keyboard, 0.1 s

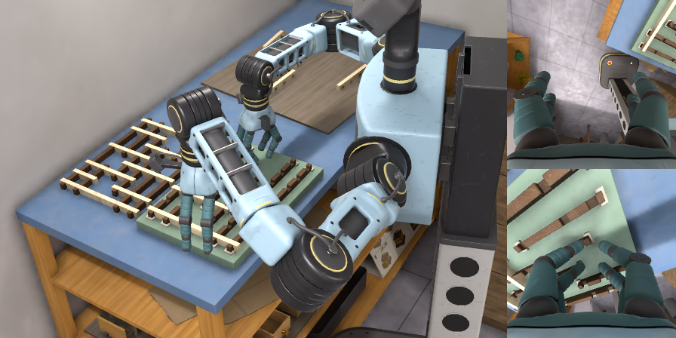R -47 1042 1460, -1 100 -1, 88 2 48, 19, tips 19 -18 131, 19 18 131, -19 18 131, -19 -18 131. L -125 825 961, 0 100 0, 24 0 97, 112, tips 19 65 131, 19 -65 131, -19 -65 131, -19 65 131. Base. Camera 1911, -3 60 80, 100 6 0

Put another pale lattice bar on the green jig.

R> d16 w19 e3 x1
